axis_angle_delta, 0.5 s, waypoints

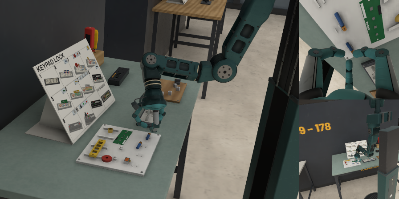R 431 4 49, 0 0 -100, 10 -99 0, 22, tips 0 -20 137, 16 9 137, -17 10 136. Base. Camera 741 1282 744, -21 -89 -40, -98 19 9

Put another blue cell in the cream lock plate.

position: 0.0 -0.1 -3.6; rotation: -0.83 -0.38 -0.41 0.2; gripper: 2.3; thumb: 0.0 0.0 0.0; index: 0.1 0.0 0.0; middle: 0.0 0.0 0.0
